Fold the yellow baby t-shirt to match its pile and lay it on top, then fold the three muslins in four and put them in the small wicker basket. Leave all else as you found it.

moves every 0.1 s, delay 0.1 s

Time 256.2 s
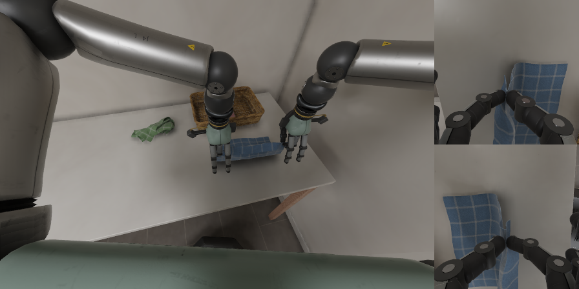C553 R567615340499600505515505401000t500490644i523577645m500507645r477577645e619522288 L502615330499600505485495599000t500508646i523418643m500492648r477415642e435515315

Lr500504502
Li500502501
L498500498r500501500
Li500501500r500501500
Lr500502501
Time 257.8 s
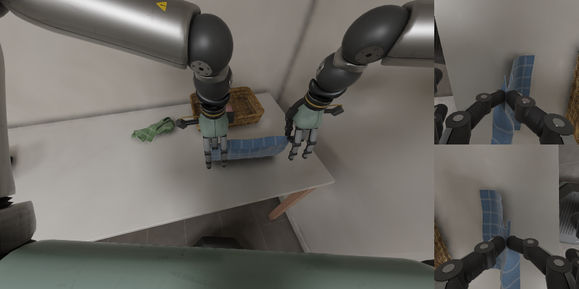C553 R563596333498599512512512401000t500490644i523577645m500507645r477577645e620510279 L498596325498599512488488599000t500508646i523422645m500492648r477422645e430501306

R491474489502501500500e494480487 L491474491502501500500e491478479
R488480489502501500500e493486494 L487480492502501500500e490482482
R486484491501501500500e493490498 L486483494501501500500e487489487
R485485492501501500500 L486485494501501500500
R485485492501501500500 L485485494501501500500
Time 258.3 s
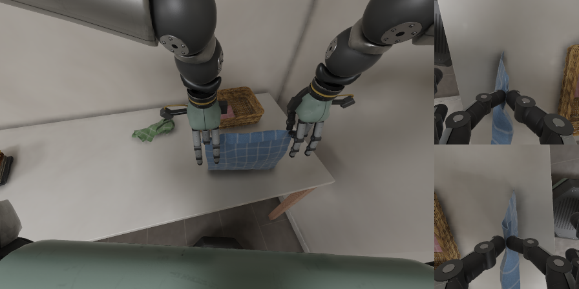C553 R558584328498599515510515402000t500490644i523577645m500507645r477577645e618501274 L493584321499599515490485598000t500508646i523422645m500492648r477422645e424491297

R486484491501501500500 L485485494501501501500
R486484490501501500500 L486484493501501501500
R487485490501502500500 L487485493501502500500
R488489492 L487489495
R488495495 L488495498500501500500
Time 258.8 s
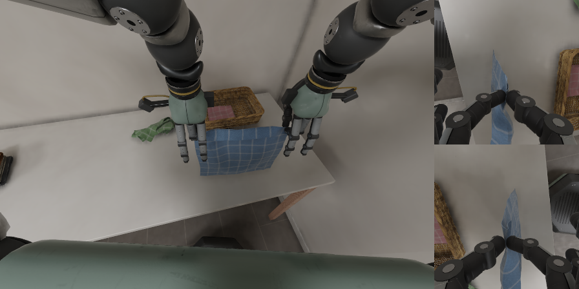C553 R551576323499598517508517402000t500490644i523577645m500507645r477577645e614496272 L485576318499599517492483598000t500508646i523422645m500492648r477422645e416488290

R489499497500501500500 L489499499e492499494
R490500497 L490500499500501500500e493497491
R492500496 L493499498e495497494
hold
hold
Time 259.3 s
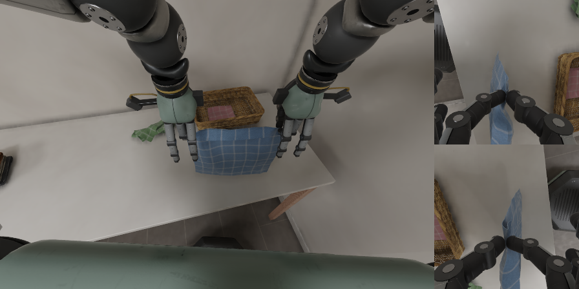C553 R546576322499598517507517402000t500490644i523577645m500507645r477577645e611494274 L481576318499599517494483598000t500508646i523422645m500492648r477422645e411488286

L500500499
hold
R500499499
hold
R500498499
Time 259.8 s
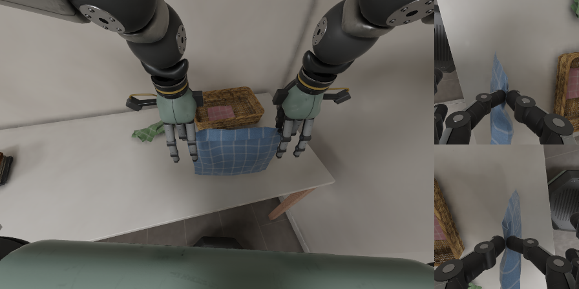C553 R546576322499599517507517402000t500490644i523577645m500507645r477577645e611494274 L481576318499599517494483598000t500508646i523422645m500492648r477422645e411488286

hold
hold
hold
hold
hold
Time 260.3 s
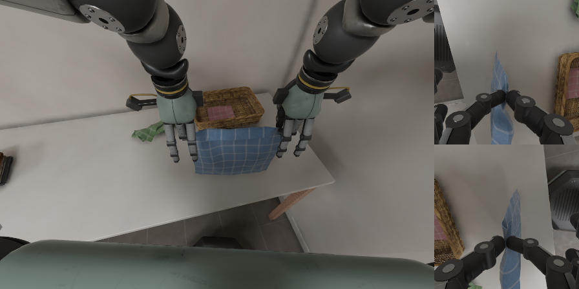C553 R546576322499598517507517402000t500490644i523577645m500507645r477577645e611494274 L481576318499599517494483598000t500508646i523422645m500492648r477422645e411488286

hold
hold
R500503503 L499503504
R500508509 L499508510
R499513515499501500500 L499514515
R498516520 L498517519499500500500
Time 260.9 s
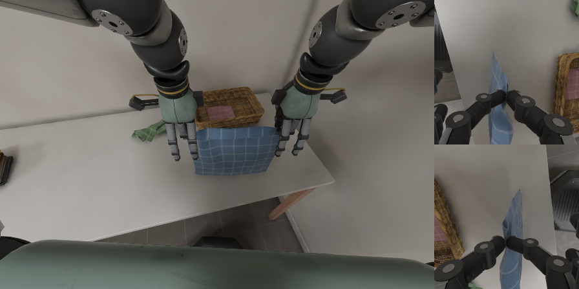C553 R546578325499599517506517402000t500490644i523577645m500507645r477577645e611495276 L480578321499599517494483598000t500508646i523422645m500492648r477422645e411489288

R498518521499500500500e491506516 L498518521
R498518520e490506515 L498518520499500500500
R498518519499500500500 L498518519499500500500
R498518519 L498518519499500500500
R498519519499500500500 L498519519499500500500
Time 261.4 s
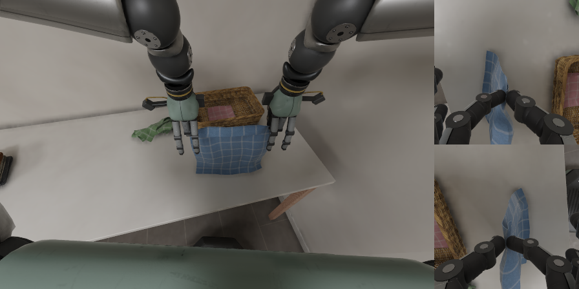C553 R545589336499599514506514401000t500490644i523577645m500507645r477577645e606498284 L480589333499599514494486599000t500508646i523422645m500492648r477422645e413494295

R498520520499500500500 L499520520499500500500e508511513
R498521520499500500500 L499521520499500500500e509511513
R499520520499500500500 L498521520499500500500
R499520520499500500500 L498521520499500500500
R498521520499500500500 L498520519499500500500
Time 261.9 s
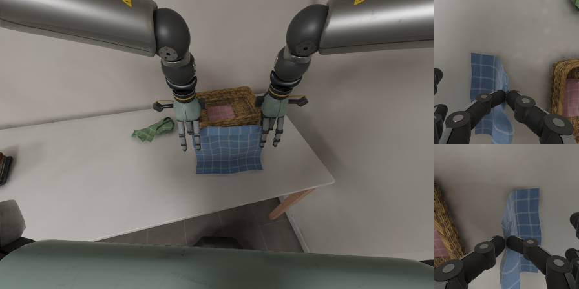C553 R544600348499599511506511401000t500490644i523577645m500507645r477577645e600504293 L479600344499599511494489599000t500508646i523422645m500492648r477422645e417501302

R498521520499500500500 L499521519499500499500
R498520519499500500500 L499521520499500499500
R498520519499500500500 L498521520499500500500
R499521520499500500500 L498521520499500500500
R499521520499500500500 L499520519499500500500
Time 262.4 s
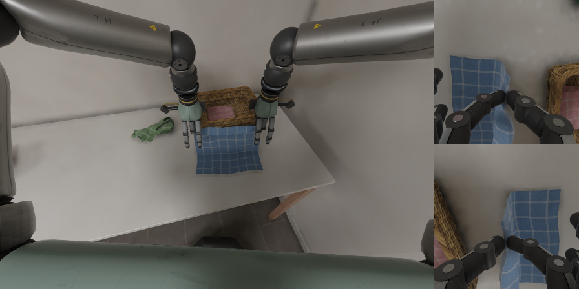C553 R544612359500600508506508401000t500490644i523577645m500507645r477577645e593512302 L478612355499600508494492599000t500508646i523422645m500492648r477422645e422509309

R498519517 L499518517499500500500
R499509506500500500500 L499509506
R500498494e500498499 L500499494
R501494491e501496498 L500495491
Re499499500
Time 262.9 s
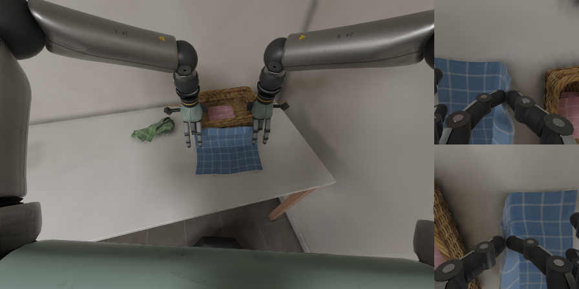C553 R543618363500600507506507400000t500490644i523577645m500507645r477577645e589516305 L478618359499600507494493600000t500508646i523422645m500492648r477422645e424514312

L500499499
hold
hold
hold
L501498498
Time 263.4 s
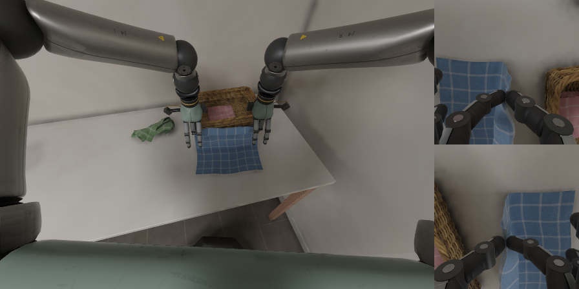C553 R543618363500600507506507400000t500490644i523577645m500507645r477577645e589516305 L478618359499600507494493600000t500508646i523422645m500492648r477422645e424514312

L501498498
hold
hold
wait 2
R501505490 L502504490e502500500
R503511482499500500500 L503510481499500500500
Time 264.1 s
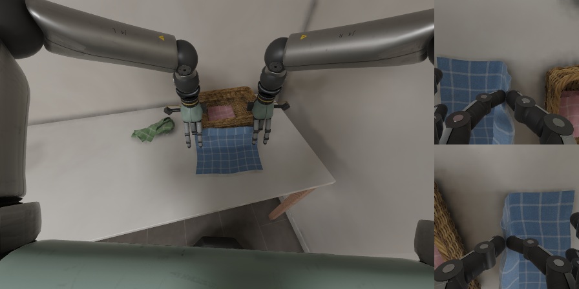C553 R543618363500600507506507400000t500490644i523577645m500507645r477577645e589516305 L478618359499600507494493600000t500508646i523422645m500492648r477422645e424514312

R505513479499499500500 L504513477
R505512479 L504513477499499500500
R504513479499499500500 L504513478
R504513479 L504513478
R503514481499500500500 L503514480499500500500
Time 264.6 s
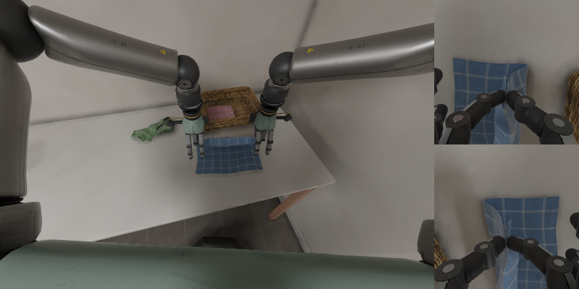C553 R545624353499600506508506400000t500490644i523577645m500507645r477577645e595518304 L480624348499600506493494600000t500508646i523422645m500492648r477422645e423516313

R502515482 L501515482
R501515483499500500500 L501515483
R500515484e502506502 L501515483499500499500
R500516483499500500500e501506502 L501516483
R501515484 L500516484499500500500
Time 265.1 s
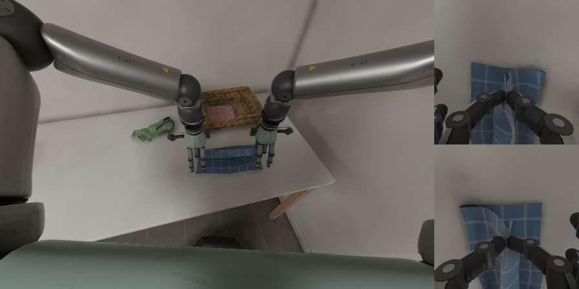C553 R547633343499600504508504400000t500490644i523577645m500507645r477577645e599522303 L482633338500600504493496600000t500508646i523422645m500492648r477422645e422520315

R501513488499500500500 L500514487
R500511492e503514503 L501511492e504506504
R500511494e504516504 L500510495499500500500e504505503
R500511495499500500500e504515503 L500511495
R500510495 L500511495
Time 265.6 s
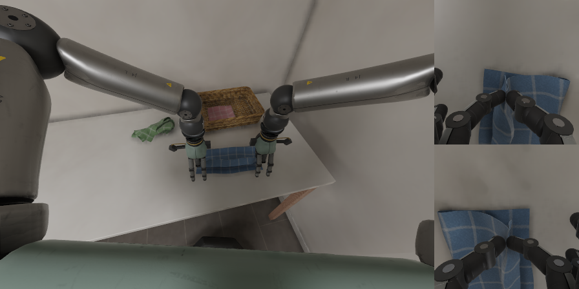C553 R547641338499600503508503400000t500490644i523577645m500507645r477577645e601528304 L482640333500600503493497600000t500508646i523422645m500492648r477422645e423524316

R500510495 L500510495
R500506496 L499506496
hold
hold
hold
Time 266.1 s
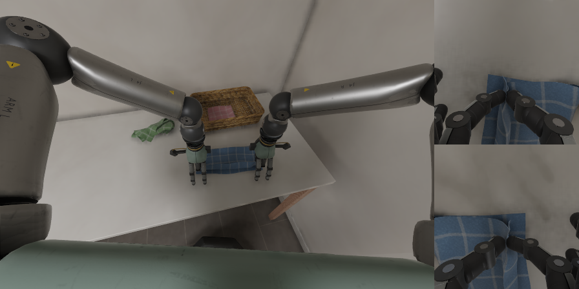C553 R547645336499600502508502400000t500490644i523577645m500507645r477577645e602531305 L482645331500600502493498600000t500508646i523422645m500492648r477422645e424527317

hold
hold
L500499500
hold
L500499500
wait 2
R500503496 L500504496
R501507493500501500500 L501508494
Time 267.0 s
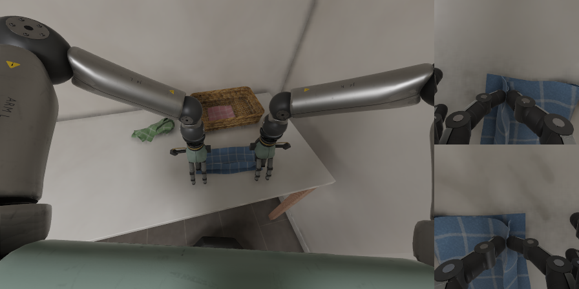C553 R547645336500600502508502400000t500490644i523577645m500507645r477577645e602531305 L482645332500600502493498600000t500508646i523422645m500492648r477422645e424527317

R501508495 L501507495
R500505498 L500505498
R500504499 L500505499
R499504499 L499505499
R499503499t500505498i500507497m500492497r500507497 L499503499t500491495i500494497m500515492r500493497
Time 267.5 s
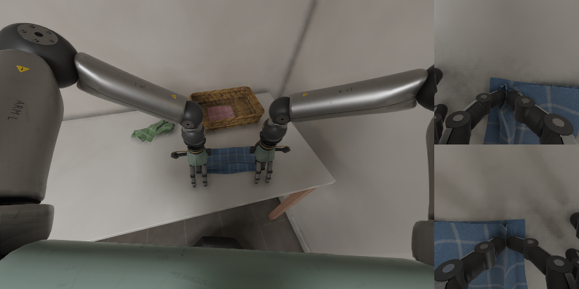C553 R548648335500600502507502400000t500490644i523577645m500507645r477577645e602534305 L482648330500600502493498600000t500508646i523422645m500492648r477422645e425530318

Rt500501500i500517491m500499500r500514492 L499501498t500494497i500486492m500509496r500486492
R500499498t500493501i500519489m500508502r500521487 L499502497t500502498i500481489m500500498r500480487
R500499497t500496501i500516490m500506502 L499501497499501500500t500500499i500482488m500502499r500484489
R500499497t500493501i500511492m500509501r500511492 L499501496t500503499i500488491m500498499
R499499497t500493501i500507494m500508501r500507495 L500500497500500500500t500506499i500494495m500494499r500494496
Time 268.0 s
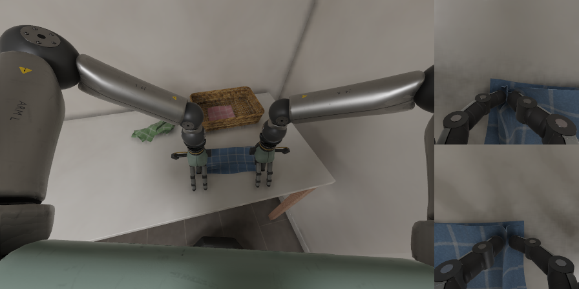C553 R548649334499600502507502400007t500487645i523596635m500511646r477596634e602534306 L482649330500600502493498600000t500510645i523403634m500492647r477405635e425530319

Rt500494500m500508500 L500500497t500511499i500496496m500489499r500496497
Ri500502498m500507500 Lt500513499i500497497m500489500r500497498
Lt500511500m500493501
Rm500502501 Lt500506500i500497497m500496501r500498498
Rt500501500m500499500 Lt500501500i500497498m500499500r500499499
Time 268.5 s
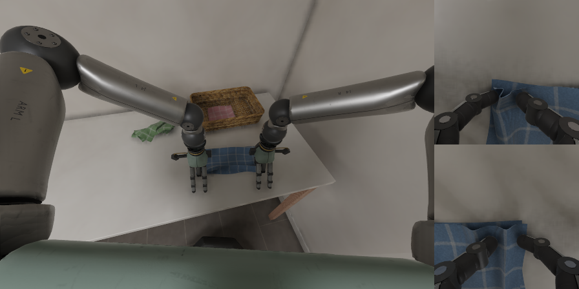C553 R547649334499600502507502400022t500480645i523602629m500520646r477603629e602534305 L482649329500600502493498600021t500521644i523400632m500483646r477399630e425531319

Rt500505499i500498502m500492498r500497502 Lt500494499i500499499m500507498r500501500
Rt500507498i500495504m500490497r500496504 Lt500491498i500501501m500510497r500501501
R500499500t500504499i500496503m500494498r500497502 L500499498498500500500t500495499i500501501m500506498r500499499
R500498500t500498500i500499500m500502501r500501499 L500498497497500499500t500501501i500499499m500496501r500496496
R500497500t500492501i500504497m500509502r500503497 L500499496498500499500t500509502i500498498m500486503
